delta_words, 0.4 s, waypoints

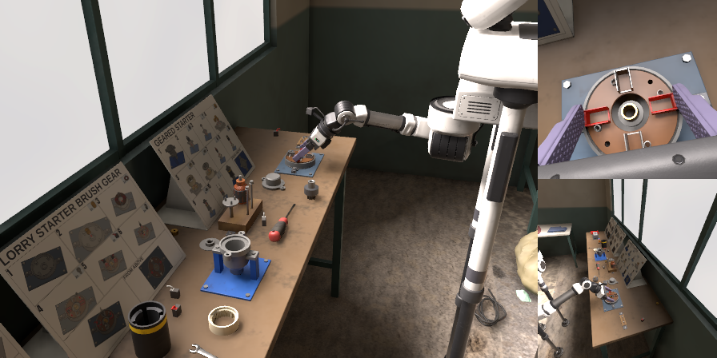R 94 745 1616, -66 72 21, 30 0 95, 94. Base. Camera 793, -1 47 88, 100 3 0

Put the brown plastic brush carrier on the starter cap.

R down 7 open 16
